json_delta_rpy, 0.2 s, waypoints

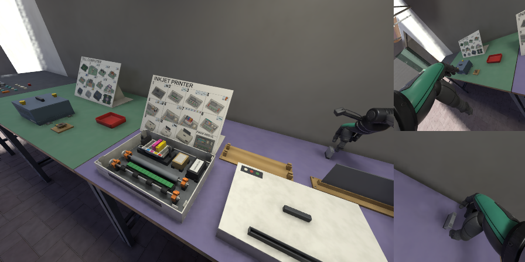R 424 -811 75, 1 0 -100, 61 -79 1, 44, tips 15 7 124, 15 87 125, 6 43 74, -10 40 66, -21 39 59. L 532 394 375, 34 1 -94, -94 -1 -34, 96, tips 15 12 123, 21 -106 124, 4 -106 125, -13 -107 122, -28 -104 102. Base. Camera 170 -31 439, 77 -30 -56, -32 -94 6

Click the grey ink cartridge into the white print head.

{"right": {"position": {"x": 1.8, "y": 1.5, "z": -0.2}, "thumb": {"thumb_x": 0.1, "thumb_y": 0.5, "thumb_z": 0.0}, "index": {"index_x": 0.0, "index_y": 0.2, "index_z": 0.0}, "middle": {"middle_x": 0.0, "middle_y": 0.0, "middle_z": 0.1}, "ring": {"ring_x": 0.0, "ring_y": 0.1, "ring_z": 0.2}, "little": {"little_x": -0.5, "little_y": -0.1, "little_z": 0.3}}, "left": {"position": {"x": 0.0, "y": 0.2, "z": -0.1}}, "base": {"forward": 0.0, "left": -0.2, "turn_left": 0.0}}
